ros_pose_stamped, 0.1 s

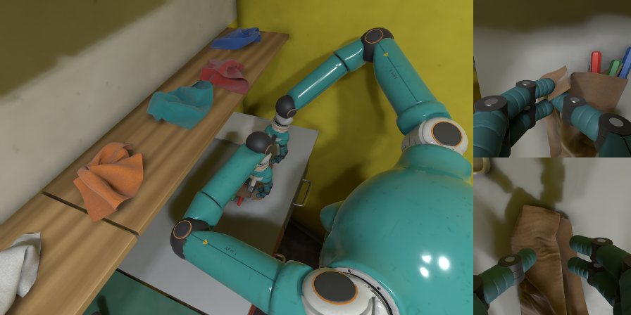R 500 -192 891, 20 12 -97, -94 -25 -22, 30, tips 0 -24 145, 12 24 146, -12 22 146. L 423 -26 903, 8 -5 -100, 95 30 6, 0, tips 0 7 146, 12 -6 148, -12 -5 147. Base. Camera 50 418 1659, 50 -49 -71, -75 -66 -7
right_pose: {position: {x: 0.4998, y: -0.1915, z: 0.8910}, orientation: {x: -0.789, y: 0.604, z: -0.043, w: 0.107}}
right_gripper: {position: 0.0299}
right_thumb: {thumb_x: 0.0000, thumb_y: -0.0237, thumb_z: 0.1448}
right_index: {index_x: 0.0115, index_y: 0.0242, index_z: 0.1461}
right_middle: {middle_x: -0.0115, middle_y: 0.0224, middle_z: 0.1461}
left_pose: {position: {x: 0.4235, y: -0.0265, z: 0.9026}, orientation: {x: 0.590, y: 0.806, z: 0.003, w: 0.049}}
left_gripper: {position: 0.0000}
left_thumb: {thumb_x: 0.0000, thumb_y: 0.0072, thumb_z: 0.1463}
left_index: {index_x: 0.0115, index_y: -0.0057, index_z: 0.1475}
left_middle: {middle_x: -0.0115, middle_y: -0.0054, middle_z: 0.1470}
base: {forward: 0.0000, left: 0.0000, turn_left: 0.000}

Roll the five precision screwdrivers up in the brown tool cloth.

right_pose: {position: {x: 0.4893, y: -0.1873, z: 0.8932}, orientation: {x: -0.791, y: 0.594, z: -0.061, w: 0.132}}
right_gripper: {position: 0.0331}
right_thumb: {thumb_x: 0.0000, thumb_y: -0.0260, thumb_z: 0.1451}
right_index: {index_x: 0.0115, index_y: 0.0249, index_z: 0.1461}
right_middle: {middle_x: -0.0115, middle_y: 0.0236, middle_z: 0.1465}
left_pose: {position: {x: 0.4263, y: -0.0235, z: 0.9107}, orientation: {x: 0.593, y: 0.802, z: 0.006, w: 0.062}}
left_gripper: {position: 0.0005}
left_thumb: {thumb_x: 0.0000, thumb_y: -0.0023, thumb_z: 0.1419}
left_index: {index_x: 0.0115, index_y: 0.0013, index_z: 0.1447}
left_middle: {middle_x: -0.0115, middle_y: 0.0015, middle_z: 0.1441}
base: {forward: 0.0001, left: 0.0000, turn_left: 0.000}
